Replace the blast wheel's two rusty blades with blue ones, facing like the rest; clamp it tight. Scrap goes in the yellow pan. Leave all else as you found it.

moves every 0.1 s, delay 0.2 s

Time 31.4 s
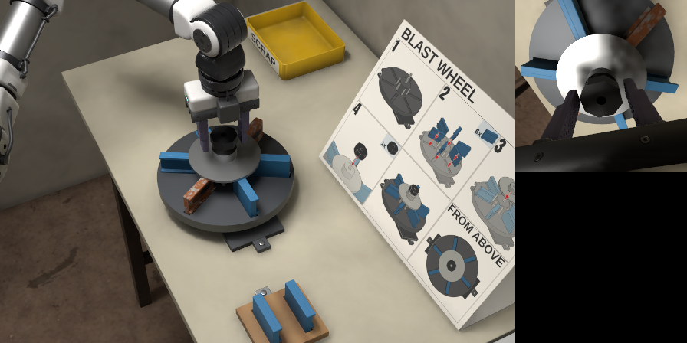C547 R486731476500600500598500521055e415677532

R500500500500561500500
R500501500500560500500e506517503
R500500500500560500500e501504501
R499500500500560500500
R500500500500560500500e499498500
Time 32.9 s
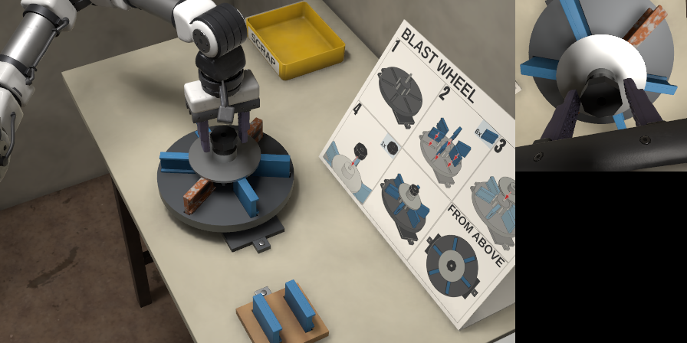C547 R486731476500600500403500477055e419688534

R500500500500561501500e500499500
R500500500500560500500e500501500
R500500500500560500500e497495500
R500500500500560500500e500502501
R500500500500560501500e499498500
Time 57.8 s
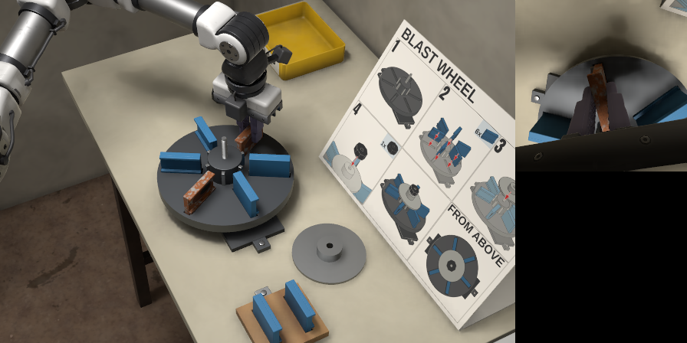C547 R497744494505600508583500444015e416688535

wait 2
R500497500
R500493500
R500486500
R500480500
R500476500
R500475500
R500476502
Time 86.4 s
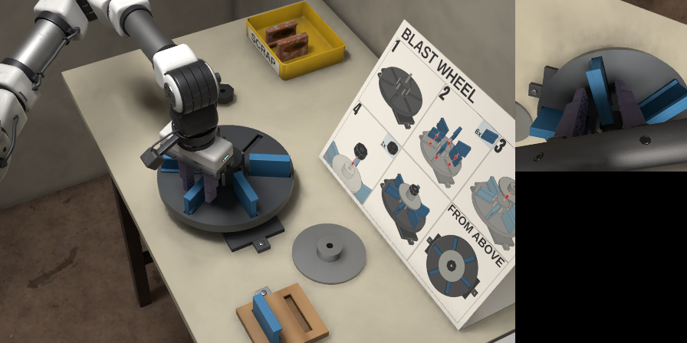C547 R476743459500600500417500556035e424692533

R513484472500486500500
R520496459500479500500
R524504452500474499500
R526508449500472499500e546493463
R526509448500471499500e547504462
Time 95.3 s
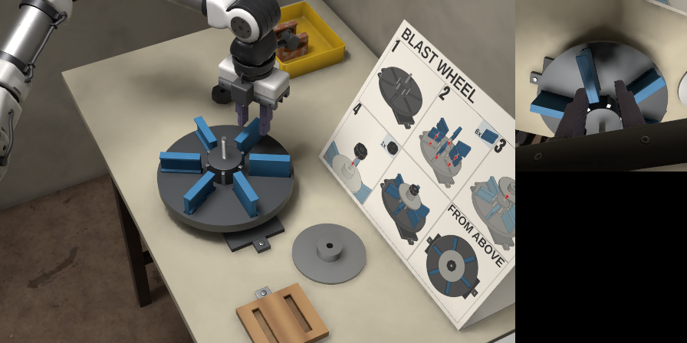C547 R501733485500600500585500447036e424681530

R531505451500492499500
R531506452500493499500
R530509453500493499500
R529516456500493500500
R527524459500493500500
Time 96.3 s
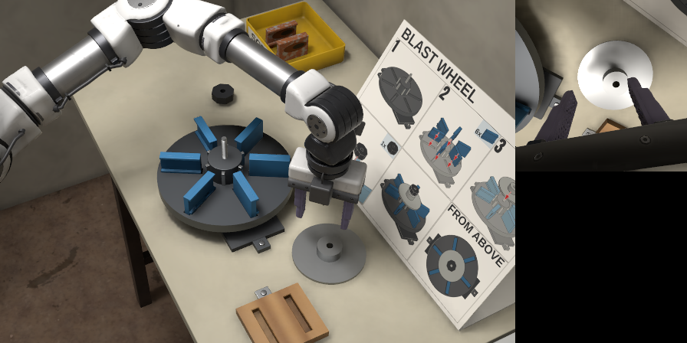C547 R528748443500600500595500469064e460687501

hold
hold
hold
R499504500
R499509500
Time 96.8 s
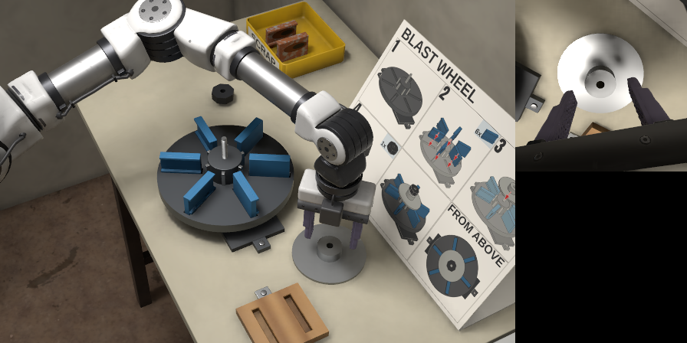C547 R530751440500600500596500471064e461688500

R500515501
R501518501
R500517500
R499512499
hold
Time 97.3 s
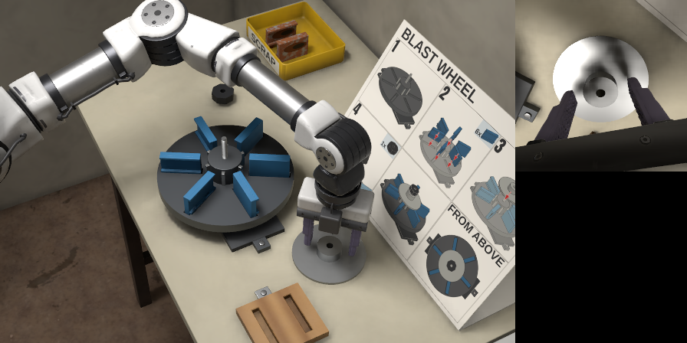C547 R530758440500600500596500470064e462691500

hold
R501500501
hold
hold
R500500500500500499465
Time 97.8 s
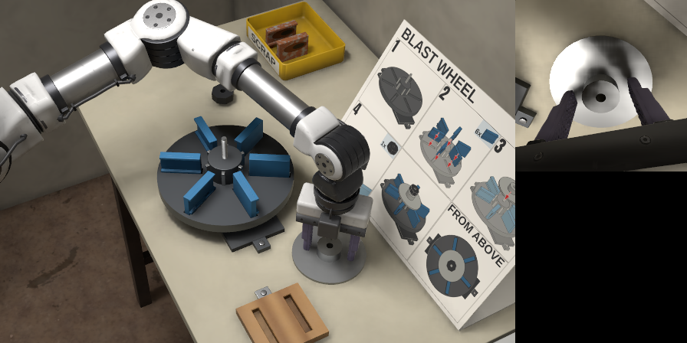C547 R529759440500600500596500470064e462692501

hold
hold
hold
hold
hold
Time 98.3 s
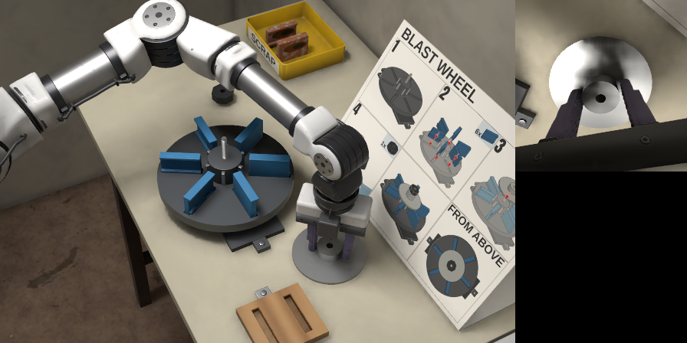C547 R529759440501600500596499470041e462692501

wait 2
R500497500
R499492501
R496479503501499500500
R491465506500498500500
R486452510500496500500
R482448514500495500500e482477513
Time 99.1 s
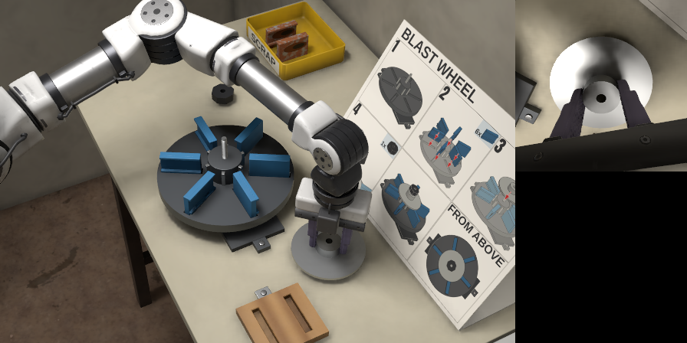C547 R529755441500600500596500471041e461690501

R478449517500494500500e478478516
R473455521500495500500e477490522
R467463527500495500500e471493528
R462470531500494500500e465492530
R458475534500494501500
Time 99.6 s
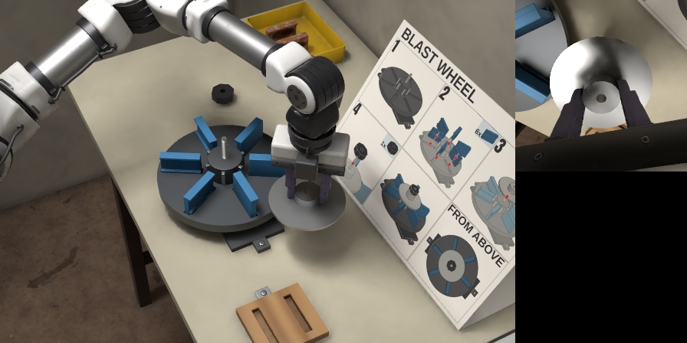C547 R518732449501600500598499479040e452680509

R456477534500494501500
R456481535500495501500
R456486535500495500500
R461494531500495500500
R468502525500496501500
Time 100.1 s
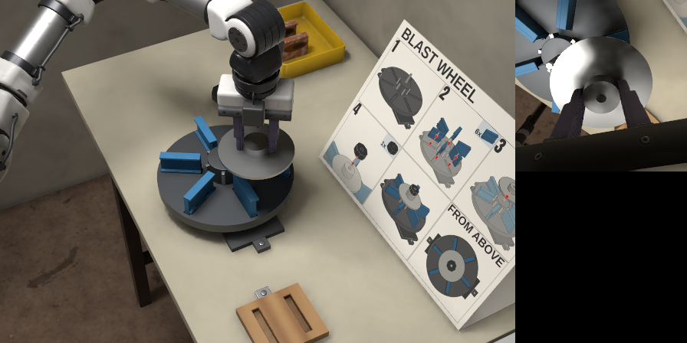C547 R497721466501600500599499489040e431676523

R480507516500498501500
R490508508e490508508
R497504502
hold
R500498500500499500500
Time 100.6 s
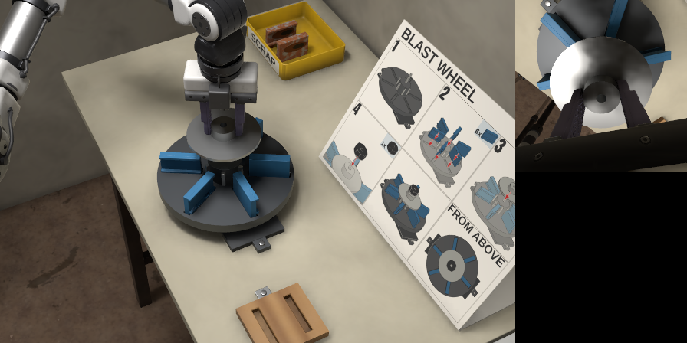C547 R486723476500600500600500494040e416677531

hold
hold
R500500500
R500502501
R500503501
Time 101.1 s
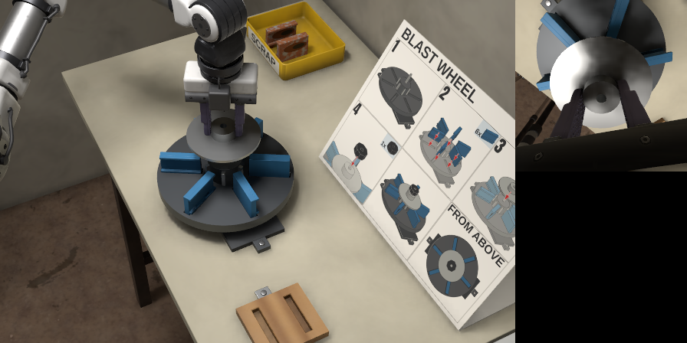C547 R486724476500600500600500494040e416678532

R500503501
R499503500
R499504500
R500503500
hold
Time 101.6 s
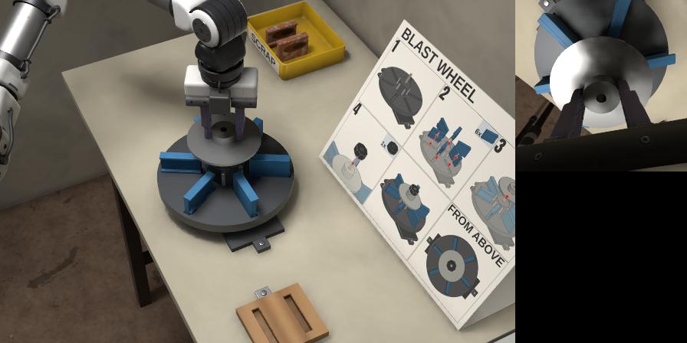C547 R486727476500600500600500494040e416679532

R500498500
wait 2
R500502500
R500507500
R499514500
R499517500
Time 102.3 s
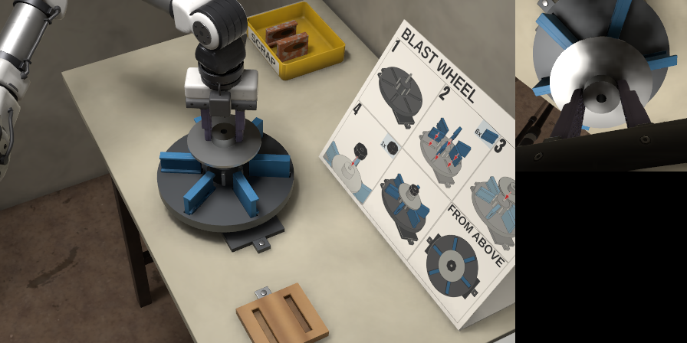C547 R486728476500600500600500494040e416680533

R500516500
R500511500
R500506499
R499503500
hold
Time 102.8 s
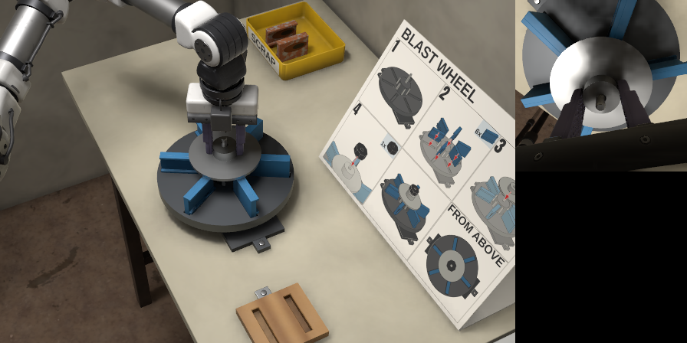C547 R486736476500600500600500494040e416682534

hold
R500498500
hold
hold
hold
R500500500500500500520
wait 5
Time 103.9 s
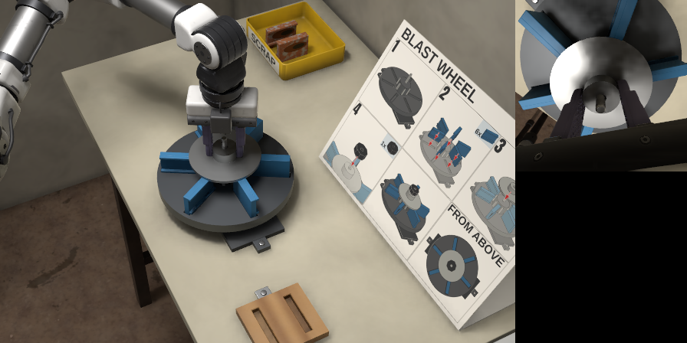C547 R486736476501600500600499494046e416683534

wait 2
R500497500
R500493500
R499486500
R499479500
R500474502
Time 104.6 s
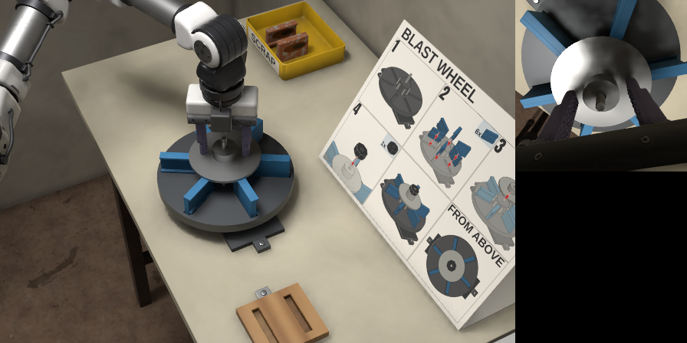C547 R486735476500600500600500494060e416681533

R500475506500500500504
R499482517500501500500
R498491530
R498502543500501500500
R498511551500502500500e477519513
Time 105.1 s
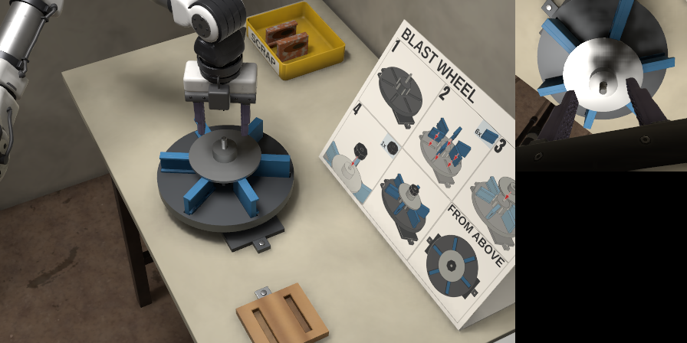C547 R486724480501600500600499494060e411678533

R498518554
R497521553500502500500
R497524553
R497525552501502500500
R497528551
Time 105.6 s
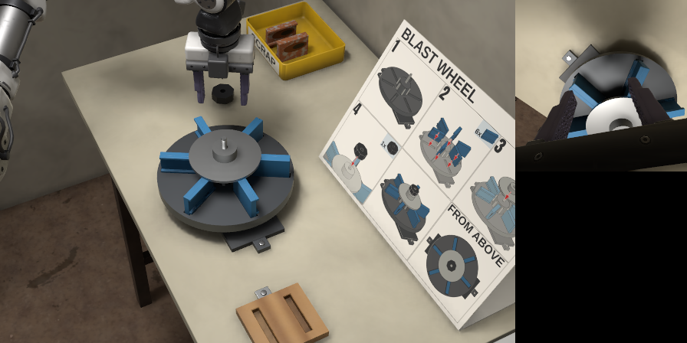C547 R485731506501600499600499491064e400688539

R498530548500502500500
R498531545
R498528541500501500500
R498521531501501500500
R499514520
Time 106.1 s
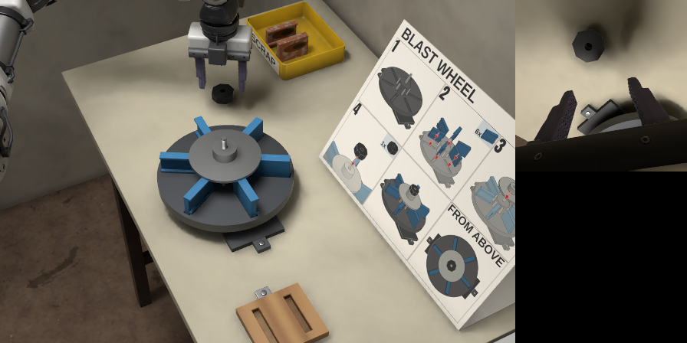C547 R483746530500600499599500488064e393697542

R500507510
hold
hold
hold
R500502500
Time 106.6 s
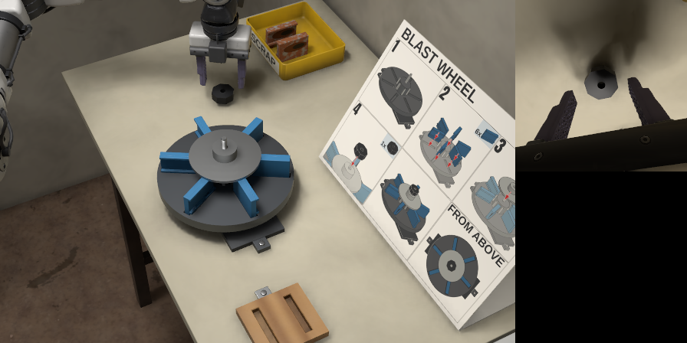C547 R483751538500600500599500487064e392699542

R500506500
R500512499
R500516499
R500517500
R500516501
R500512500
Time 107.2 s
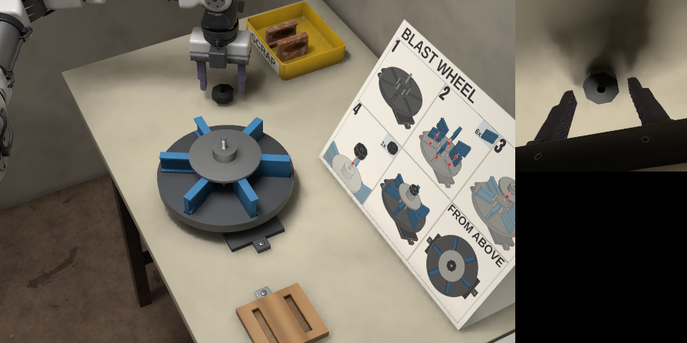C547 R483756537500600500599500487064e392702543

R500508500
hold
R500501500
hold
hold
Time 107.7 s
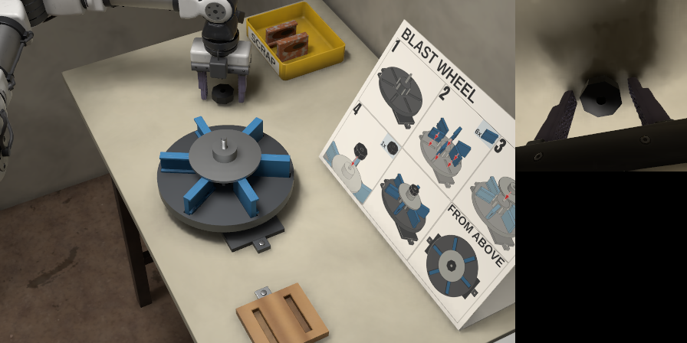C547 R483760538500600500599500487064e392703543

R500500500500500500467
hold
hold
hold
hold
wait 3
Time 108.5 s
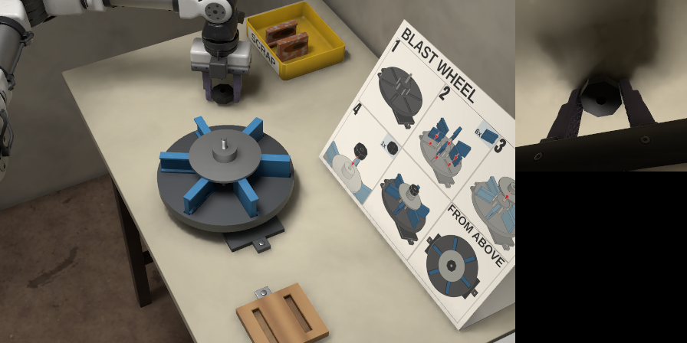C547 R483760538500600500599500487045e392703543

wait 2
R500497500
R500493499
R501483493500498500500e503494499
R501474484500495500500e502491499
R501466473500492500500e504484498
R501461465500489500500
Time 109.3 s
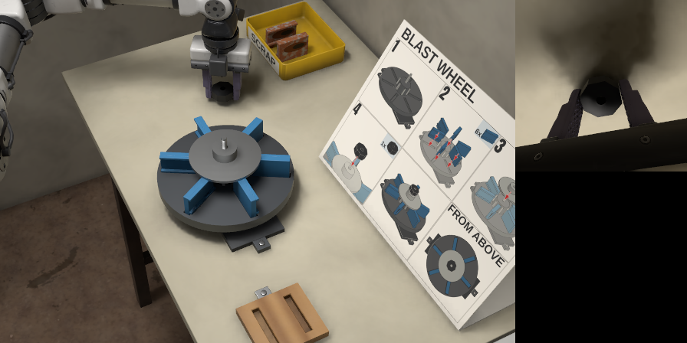C547 R483757537500600500599500488045e392702543

R502459460500488500500
R502459457500487501500
R502464454500487501500
R503469450499487500500
R503473448499488500500
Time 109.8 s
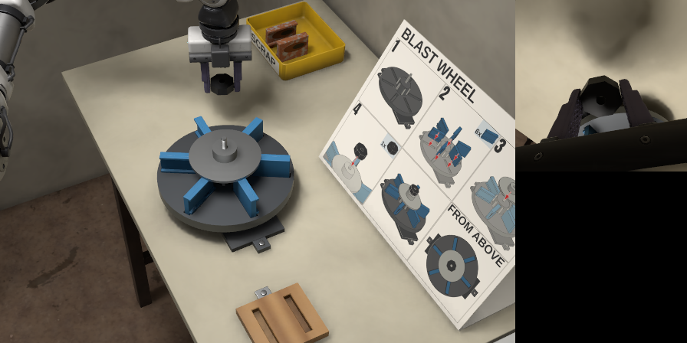C547 R484736517500600501600500509045e398688540

R503476446500487500500
R502479445500487500500
R502482445500487500500e524480486
R503490451499489500500e523485487
R503500460499491500500
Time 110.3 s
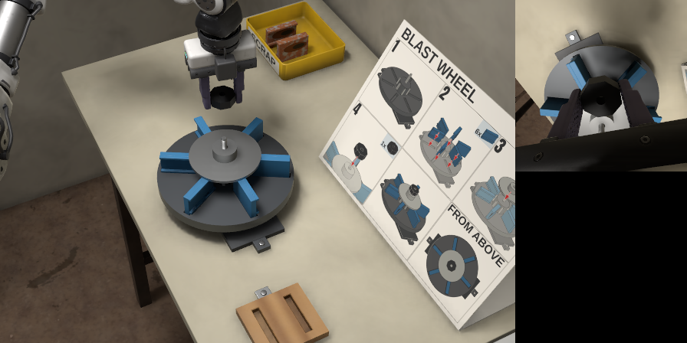C547 R485725493500600501596499529045e406678535

R502506475
R500508487500497500500
R500506496500499500500
R500503499
hold
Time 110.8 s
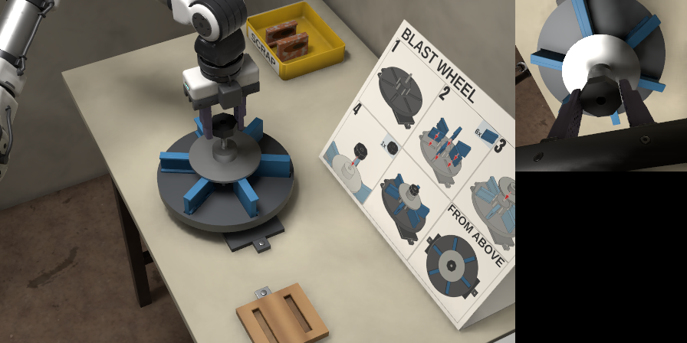C547 R486725476500600500591500542045e414673530

hold
R500501500
R500503500
R500505500
R500505500
R500506500
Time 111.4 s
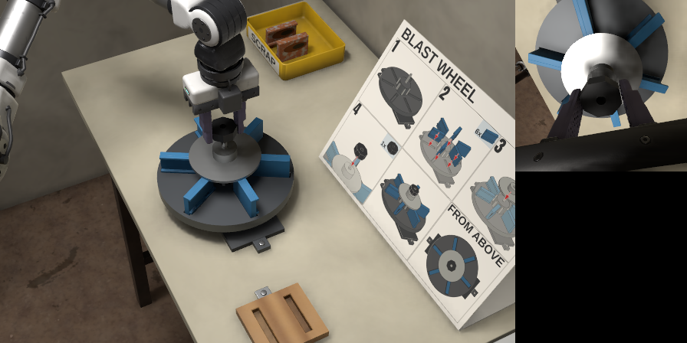C547 R486726476500600500591500541045e414674531

R500506500
R500506500
R500505500
R500506500
R500506500
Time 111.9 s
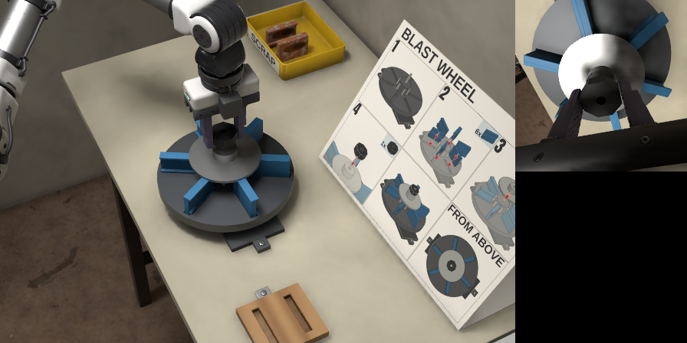C547 R486729476500600500591500541045e414675531

R500504500
R500502500
hold
hold
R500502500500523500500
R500502500500546500500e507522507
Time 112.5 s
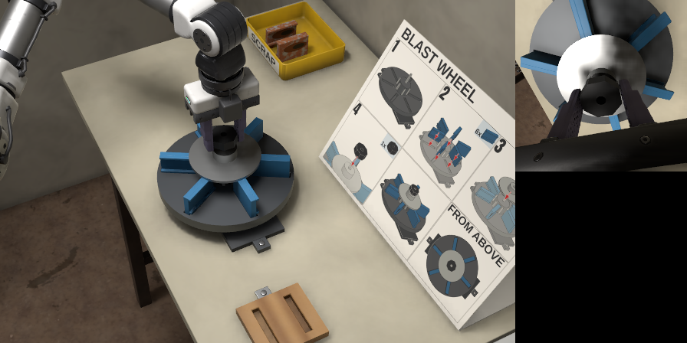C547 R486730476500600500591500541045e414675531

R500502500500560500500
R500502500499561501500
R500502500500561501500
R500502500500561501500e505514503
R500502500500561501500e503508501
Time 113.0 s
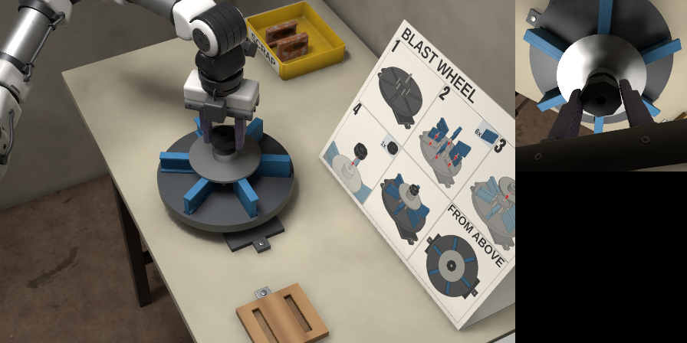C547 R486730476500600500593500463045e417684534

R500502500500561501500e502506501
R500502500500561501500e501501500
R500502500500561501500
R500502500500561501500e500498499
R500502500500561501500e501502500
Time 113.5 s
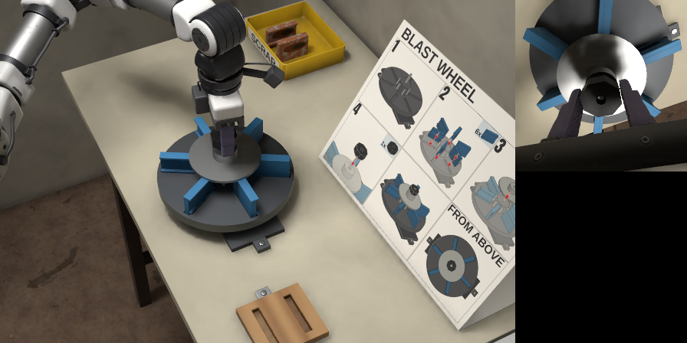C547 R486730476501600500514500401045e419688535

R500502500500561501500e498494499
R500502500500561501500
R500502500500561501500e500499500
R500502500500561501500e501501500
R500502500500561501500e501501500
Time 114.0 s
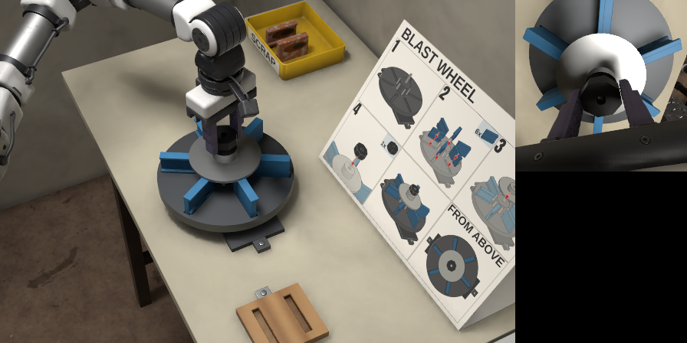C547 R486731476501600500416500446045e419689535

R500502500500561501500e500500500
R500502500500561501500e500499500
R500502500501561501500e500496499
R500502500501561501500e502502500
R500502500500561501500e500498499
